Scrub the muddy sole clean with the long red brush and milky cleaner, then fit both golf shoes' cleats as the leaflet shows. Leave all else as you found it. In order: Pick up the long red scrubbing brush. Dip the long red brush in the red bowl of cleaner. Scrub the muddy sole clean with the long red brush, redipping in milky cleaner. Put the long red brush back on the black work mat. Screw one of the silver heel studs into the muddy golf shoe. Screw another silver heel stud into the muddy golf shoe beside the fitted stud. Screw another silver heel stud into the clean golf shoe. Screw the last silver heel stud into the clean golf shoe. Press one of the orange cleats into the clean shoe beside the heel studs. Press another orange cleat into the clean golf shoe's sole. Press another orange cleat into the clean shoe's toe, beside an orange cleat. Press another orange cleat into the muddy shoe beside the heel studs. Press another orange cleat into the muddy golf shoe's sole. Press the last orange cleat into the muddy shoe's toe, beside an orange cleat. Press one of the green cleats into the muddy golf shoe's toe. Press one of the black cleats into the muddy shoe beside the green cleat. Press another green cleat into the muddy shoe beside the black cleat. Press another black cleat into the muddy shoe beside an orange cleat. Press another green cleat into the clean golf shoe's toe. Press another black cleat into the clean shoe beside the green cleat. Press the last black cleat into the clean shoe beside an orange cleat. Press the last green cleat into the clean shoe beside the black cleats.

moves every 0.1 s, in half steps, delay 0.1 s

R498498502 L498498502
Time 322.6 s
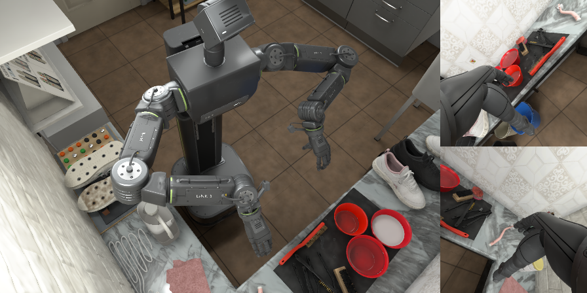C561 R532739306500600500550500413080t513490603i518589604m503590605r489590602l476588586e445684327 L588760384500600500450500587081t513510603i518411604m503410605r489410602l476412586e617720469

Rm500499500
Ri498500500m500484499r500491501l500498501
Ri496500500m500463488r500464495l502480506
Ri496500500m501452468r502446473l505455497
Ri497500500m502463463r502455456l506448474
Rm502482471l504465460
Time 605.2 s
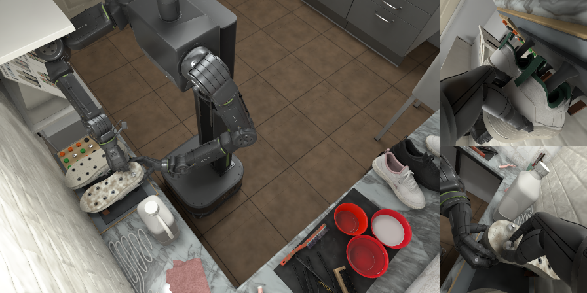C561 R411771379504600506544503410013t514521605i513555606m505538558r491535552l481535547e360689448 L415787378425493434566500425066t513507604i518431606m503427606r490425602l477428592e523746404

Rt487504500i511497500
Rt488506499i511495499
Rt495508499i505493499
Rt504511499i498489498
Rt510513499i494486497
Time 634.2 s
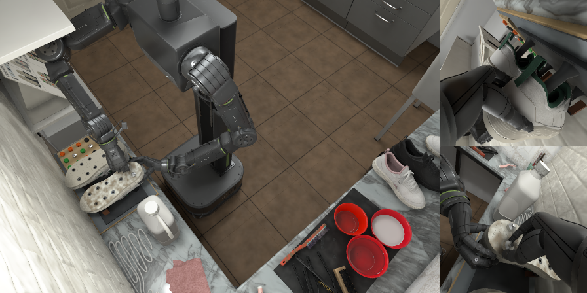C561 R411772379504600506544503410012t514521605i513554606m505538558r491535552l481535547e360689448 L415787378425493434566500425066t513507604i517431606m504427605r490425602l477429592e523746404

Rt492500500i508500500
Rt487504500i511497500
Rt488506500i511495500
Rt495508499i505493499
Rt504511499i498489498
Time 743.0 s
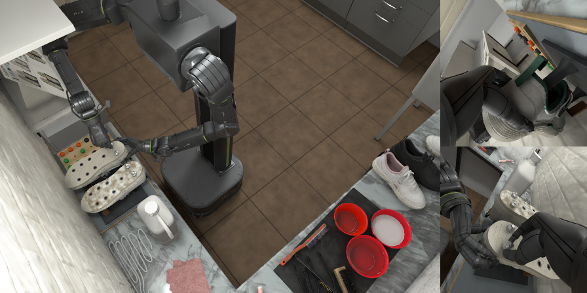C561 R391771402505600504541502409007t513525604i514551605m505538553r492536547l482535543e350689478 L395787401422493437563500422066t514507604i518431606m504427606r490425603l478429592e508751416

hold
Rt501511497i502489496
Rt500500499i501500499m500500501r500499501l500500501
Rt499495500i500505500m500500502r500499502l500500502
Rt497496500i503504500m500500503
Rt492498500i507501500r500500502l501499502
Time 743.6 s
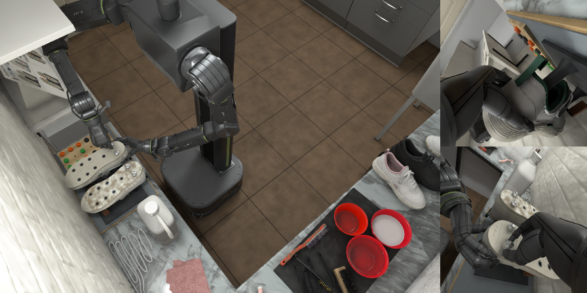C561 R391771402505600504541502409010t513523604i514554605m505537554r491535548l481535544e350689478 L395787401422493437563500422066t514507604i518431606m504427606r490425603l478429592e508751416

Rt488503500i511497500m500500502
Rt488506500i510494500r500500502
Rt495508500i505493500m500500502l500500501
Rt504510499i498490498
Rt510513498i493487496
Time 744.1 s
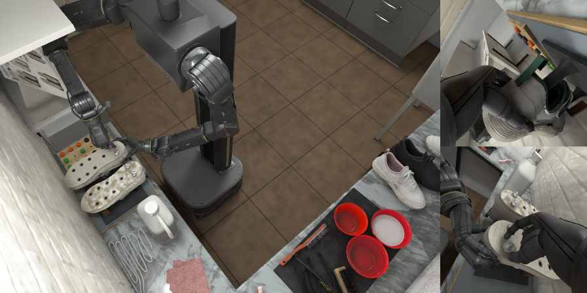C561 R391771402505600504541502409003t501527604i526549605m505537557r491535551l482534546e350689478 L395787401422493437563500422066t514507604i518431606m504427606r490425603l478429592e508751416

Rt512508499i493489496
Ri494491497
Rt511508499r500500501l501500501
Rt511509498i495491496
Rt511510497i495490495
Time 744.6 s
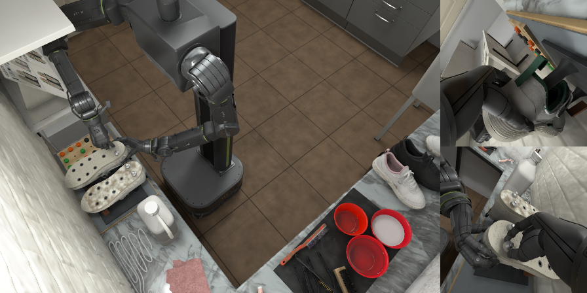C561 R391771402505600504541502409002t505528605i522547606m505537558r491535552l482534547e350689478 L395787401422493437563500422066t514507604i518431606m504427606r490425603l478429592e508751416

Rt511511496i495490495m500500501
Ri495489495 Lm499515497l501502500
Rt510513495
Ri497488495
Rt505500500i497501500
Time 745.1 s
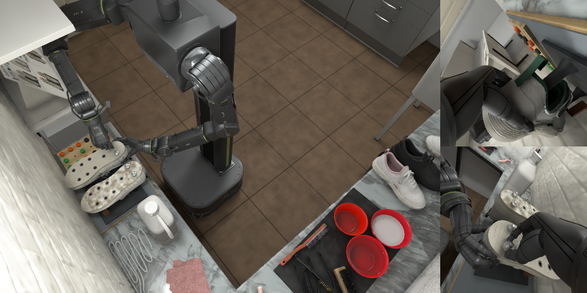C561 R391771402505600504541502409006t511525605i516550605m505537558r491535552l482534547e350689478 L394787401422493437563500422066t514507604i518431606m503427606r490425603l478429592e508751416

Rt503498500i497503500
Rt502496500i498505500
Rt500496499i501503499
Rt494498500i506502500
Rt489502500i511498500
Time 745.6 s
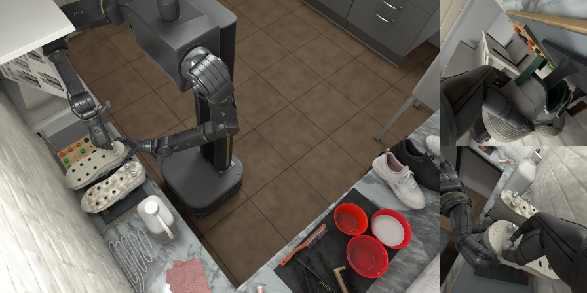C561 R391771402505600504541502409013t514521604i513555605m505538559r491535552l482534547e350689478 L395787401422493437563500422066t514507604i518431606m503427606r490425603l478429592e508751416

Rt487506500i512495500
Rt491507500i508493500
Rt500509500i501491499
Rt507512499i494488497
Rt511513498i493487496
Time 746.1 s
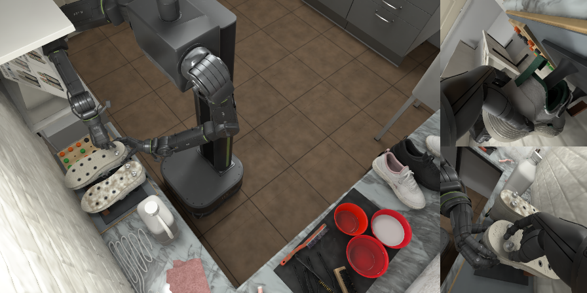C561 R391771402505600504541502409001t502528605i525547605m505538559r491535552l482534547e350689478 L395787401422493437563500422066t514507604i518431606m503427606r490425603l478429592e508751416

Rt511508499i494491497
Rt511507498i495491496
Rt511508498
Rt511509497i495490495 Lt496467502m501515497l500503501
Rt511511496i495490495
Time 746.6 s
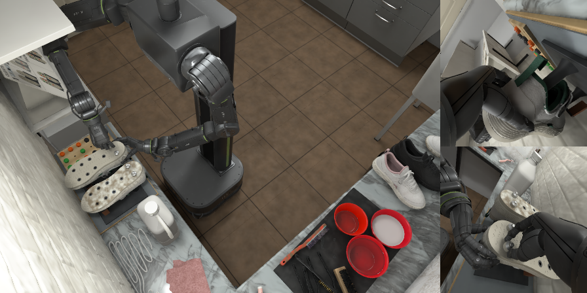C561 R391771402505600504541502409003t506527605i522548605m505538559r491535552l482534547e350689478 L395787401422493437563500422066t514507604i518431606m503427606r490425603l478429592e508751416

Ri495489495
Rt510513495i496489495 Lr501505500l501502500
Ri497488495
Rt508514495
Rt504499500i498502500
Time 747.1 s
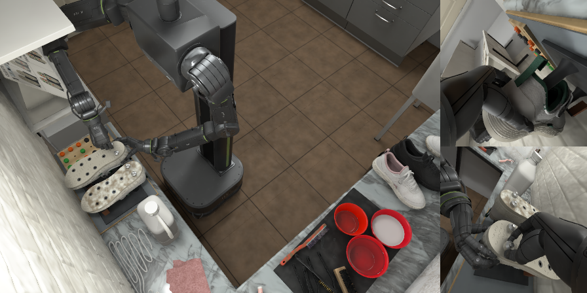C561 R391771402505600504541502409007t512525604i514551605m505538559r491535552l482534547e350689478 L394787401422493437563500422066t513507604i518430606m504427606r490425603l478429592e508751416

Rt502496500i499505500
hold
Rt496497500i504503500
Rt490500500i509500500
Rt486504500i512496500
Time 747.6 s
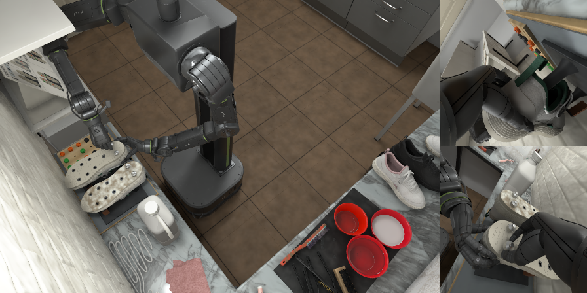C561 R391771402505600504541502409013t513521605i515555605m505538559r491535552l482534547e350689478 L394787401422493437563500422066t513507604i518431606m504427606r490425603l478429592e508751416

Rt488506500i510494500
Rt496508499i504492499
Rt505511499i497489498
Rt511513498i493487496
Rt512509499
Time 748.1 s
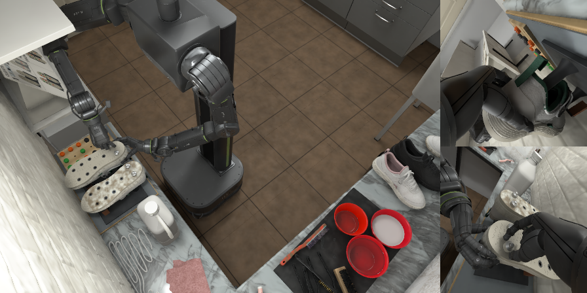C561 R391771402504600504541502409000t502529604i524546605m505538559r491535552l482534547e350689478 L395787401422493437563500422066t513507604i518431606m504427606r490425603l478429592e508751416

hold
Rt511508498i495492496
Rt511509497i494491495 Lt497467502l499503501
hold
Rt511511496i494490495
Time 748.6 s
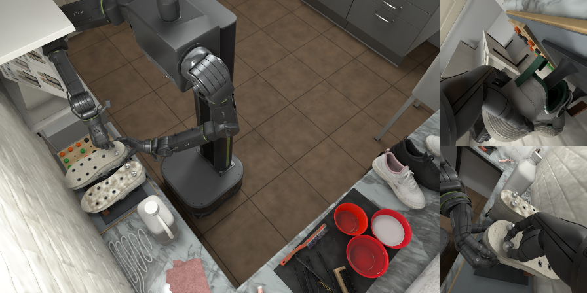C561 R391771402505600504541502409003t506527605i521548605m505538559r491535552l482534547e350689478 L395787401422493437563500422066t513507604i518431606m504427606r490425603l477429592e508751416

hold
Rt510513496 Ll501502500
Ri499488496
Rt504500499i498501500
Rt503497499i498504500
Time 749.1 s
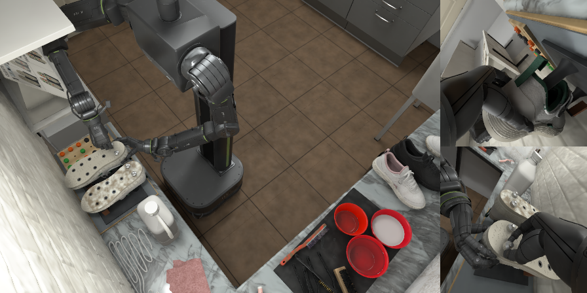C561 R391771402505600504541502409007t512524605i515551605m505538559r491535552l482534547e350689478 L395787401422493437563500422066t513507604i518431606m504427606r490425603l478429592e508751416

Rt502496500i498505500
Rt499497500i501504500
Rt493499500i507501500
Rt488503500i511497500
Rt487506500i512494500
